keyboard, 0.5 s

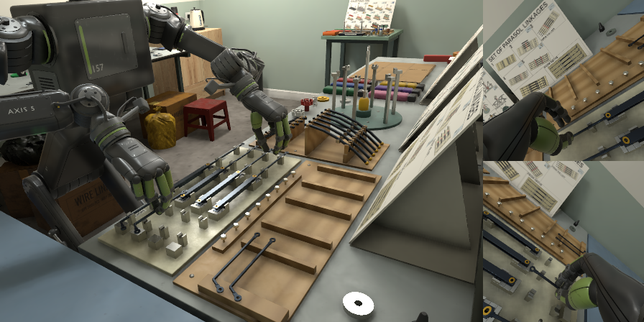R -179 364 595, 8 100 -5, 83 -10 -55, 0, tips 15 40 125, 24 55 125, 6 54 126, -10 41 57, -21 40 52. L 52 353 814, 7 100 -4, -85 8 51, 14, tips 15 -32 124, 24 -62 126, 6 -61 125, -10 -40 66, -21 -39 59. Base. Camera 420, -2 43 90, 100 6 0

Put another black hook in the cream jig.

R> a15 f11 w11 ring 0 1 -1
